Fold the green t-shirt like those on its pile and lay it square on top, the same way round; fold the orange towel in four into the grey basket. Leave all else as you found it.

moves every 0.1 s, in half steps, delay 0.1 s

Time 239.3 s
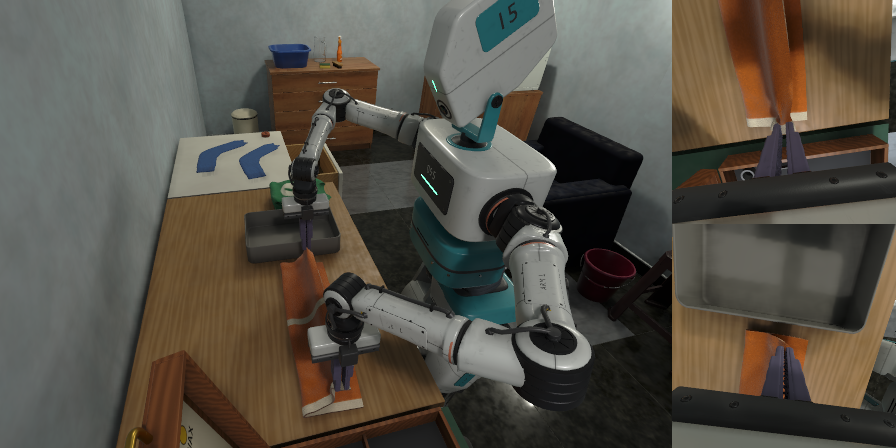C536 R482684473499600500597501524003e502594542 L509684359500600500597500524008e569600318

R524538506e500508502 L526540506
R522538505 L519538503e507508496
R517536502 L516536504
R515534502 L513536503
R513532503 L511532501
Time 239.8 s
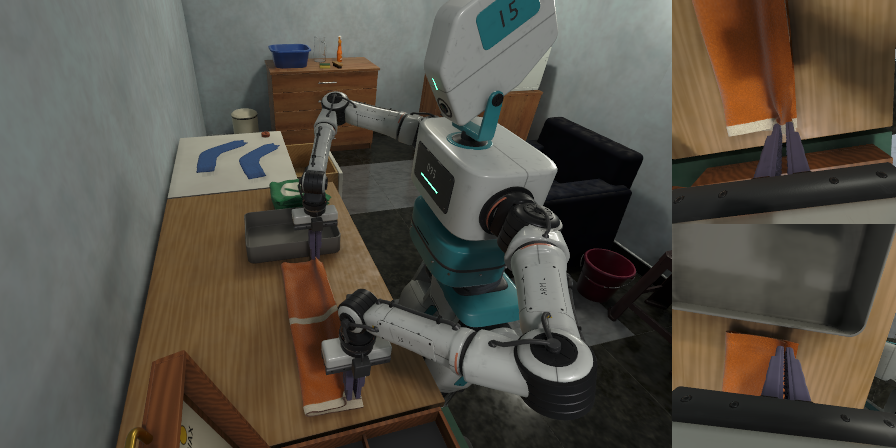C536 R488695474500600500597500524003e501597542 L515695360500600500597500524008e572603317

R506518501 L506516501
hold
hold
L500500500
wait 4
R500502500 L501504498
R500506498500502500531 L505508495500500500526
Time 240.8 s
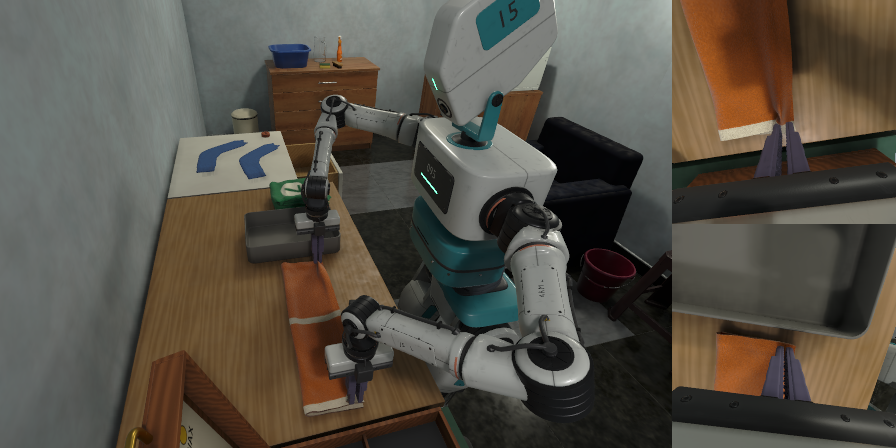C536 R490698475500600500597500524003e501600542 L516698360500600500597500524008e572605317

hold
hold
hold
hold
hold
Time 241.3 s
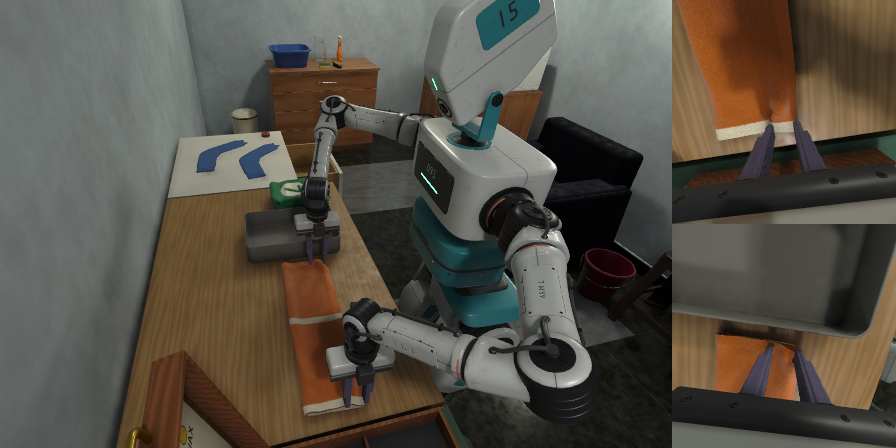C536 R490699474500600500597500524034e501600542 L517699360500600500597500524034e573605317

R500498500500500500506 L500498500500500500506
R500490500 L500490500
R502480500500500500505 L500480502500500500505
R502466500 L500466502
R501454498500500500505 L499456504500500500505
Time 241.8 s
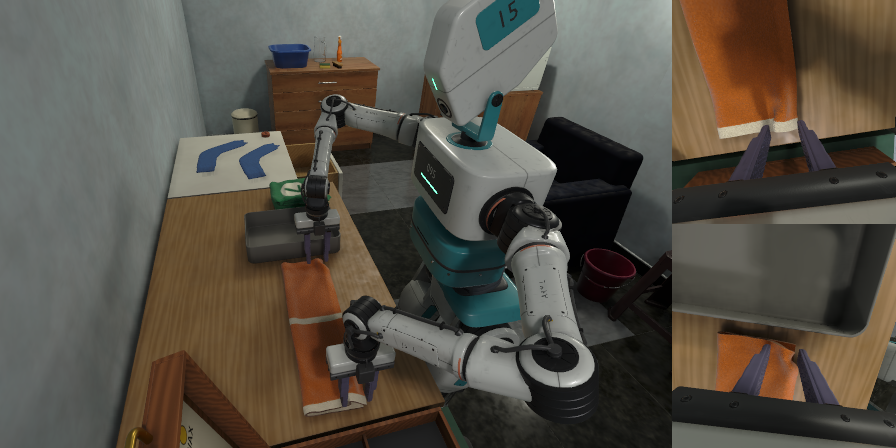C536 R490697474500600500597500524045e501599542 L517697360500600500597500524045e573605317

R504450491 L492448510
R502452485 L489450515
R503470489 L490470511
L497492503
R500500500
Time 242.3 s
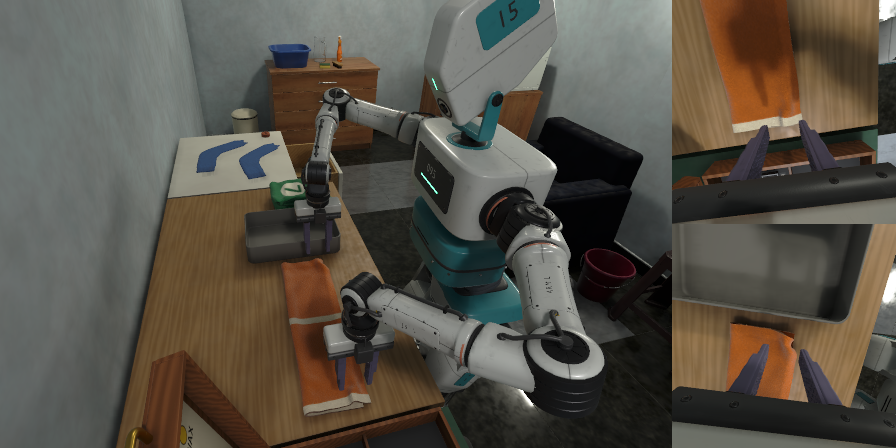C536 R490685472500600500597501524050e502594543 L515685362500600500597500524050e573602317

hold
R500500500500498500500 L500500500
R504496493500492500500 L494496508500508500500
R507494486502484501500 L487492515502516500500
R508492482502480501500 L484492520504518499500e479490507
R509490479502478501500 L482492521504520499500
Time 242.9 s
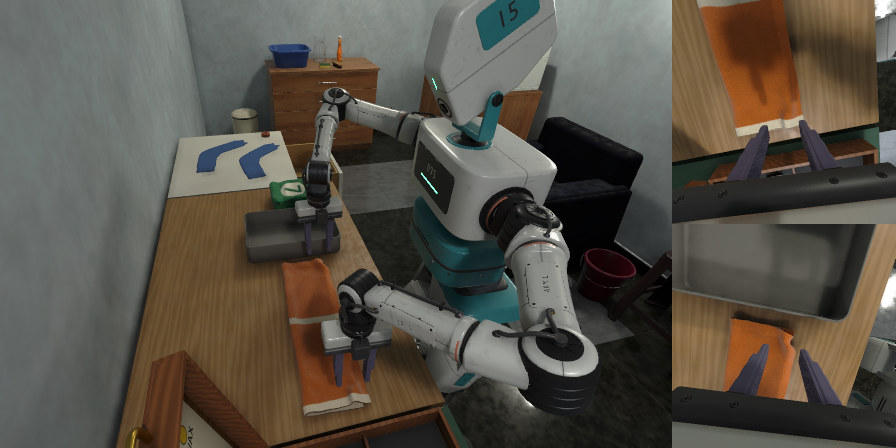C536 R491684470499600500595501530050e501593541 L514684364500600501598500518050e571601317

R511490477502476501500 L481490523502522501500
R510490475502474501500 L480490526502524501500
R510492473502472501500 L478492526504526499500
R510492473502472501500 L476492527504526499500
R511494470505472503500e491488463 L476492529504528501500
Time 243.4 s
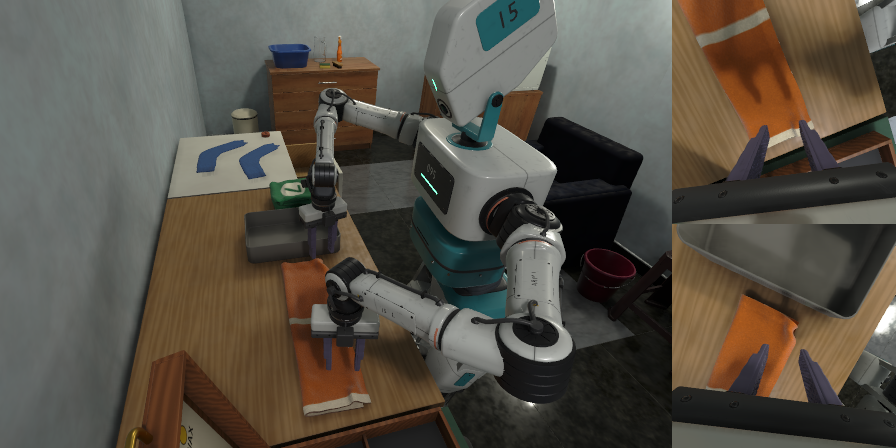C536 R494682464497600502586501552050e499592534 L509682370501600503600499496050e564599320

R511494469505470503500e492486459 L477492530504530501500
R513494468502468501500 L475494531504528501500
R510496467502468501500 L473496533504528499500e462496522
R510498465503468503500 L473498533504530499500e461496524
R510500465503468503500 L473500533504532499500e465496523
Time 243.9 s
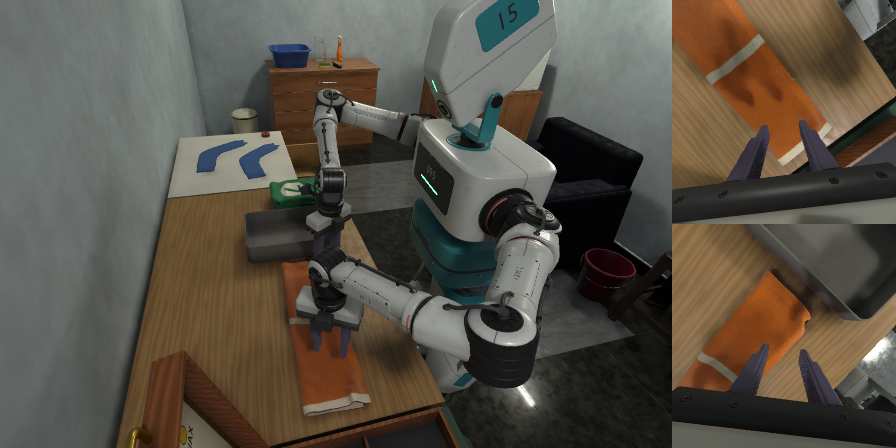C536 R497680455494600505567500574050e496590523 L502680379503600507595499469050e555599325

R510500465503468503500 L473500533506532499500
R508500465501468504500 L471500534505532497500
R507502463501468504500 L473502531503532497500
R509504463501468504500 L473504531503534497500
R509504463501468504500 L473504531504534499500
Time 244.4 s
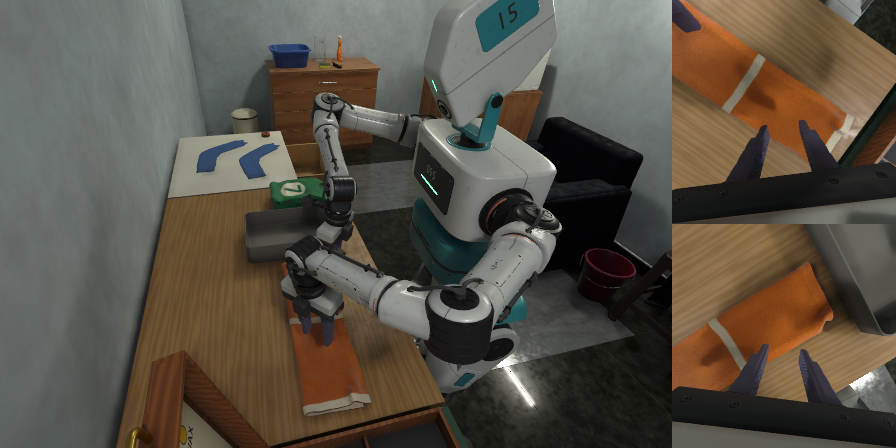C536 R499680445489599505541500591050e495590513 L494680388508599509581499442050e544600333

R507504463499468504500 L473506533504532499500
R507506463499470504500 L473506533503530497500
R507508463501470504500 L473506533503530497500
R507508463501470506500e503498462 L475508533503530497500e469504543
R507508463501472506500e504496466 L477508532501528498500
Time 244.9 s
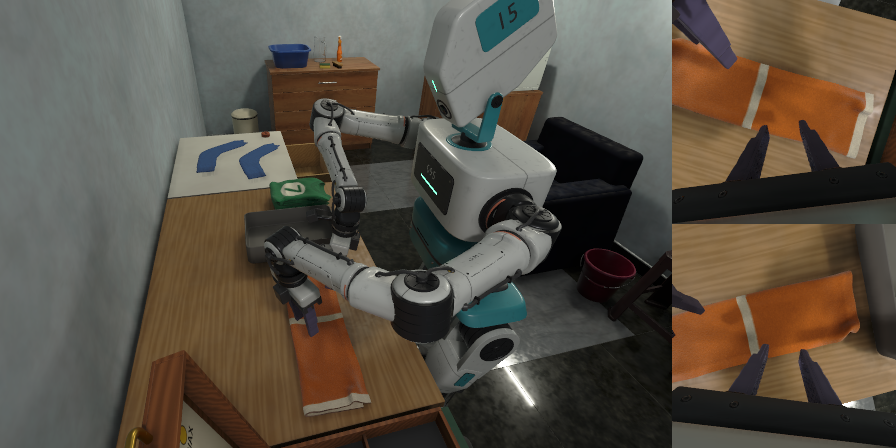C536 R502682435484599501512500599050e495591503 L487682398514599509559499419050e534603343

R505508464501474504500 L478510534502526500500
R506512466500476502500 L480512534504526499500
R506522466499478502500 L481522533502524500500
R506534466498478500500 L481534533500522500500
R502540467500480500500 L483542533500520502500
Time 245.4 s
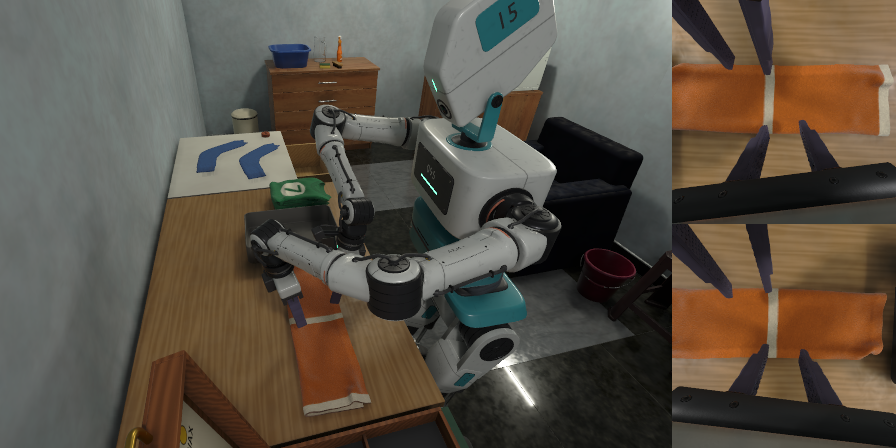C536 R503685425481598498487500599050e496593494 L481685407518598507537500407050e526605355

R501542471500484500500 L486540528500518502500
R502526481 L492526516
hold
R500500500500500500500 L500500500500500500500
hold
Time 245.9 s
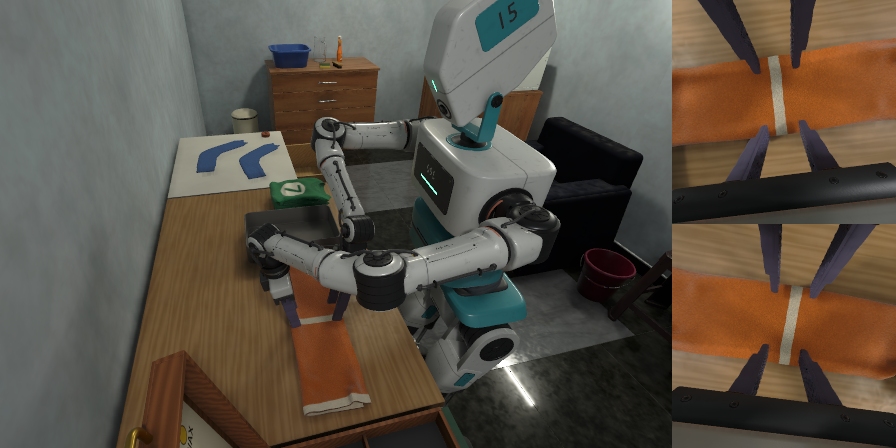C536 R504693419481598496476500597050e497599489 L478693413519598505525500403050e522611363

hold
R500502502 L500502500
R500514500 L502514501
R502524500 L504526501
R502522500 L504524501
R502522500 L502518501
